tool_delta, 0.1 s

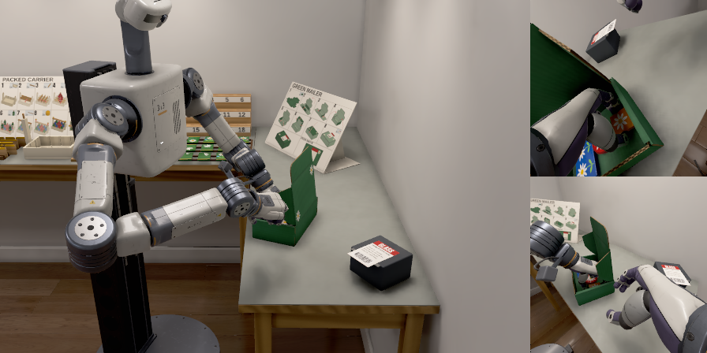R -6 650 1200, -11 82 56, 91 -14 39, 43, tips 15 18 124, 24 76 125, 7 76 125, -10 40 67, -22 39 59. L 38 777 1348, 0 100 0, -88 0 47, 43, tips 16 -22 123, 23 -80 125, 6 -79 125, -10 -40 64, -21 -40 57. Base. Camera 1594, 0 40 91, 100 0 0

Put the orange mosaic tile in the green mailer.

R500500500500500500501t500500500i500500500m500500500r500500500l500500500 L500501491500500500510t499511501i500498500m500497501r500500502l500500502 B500500500
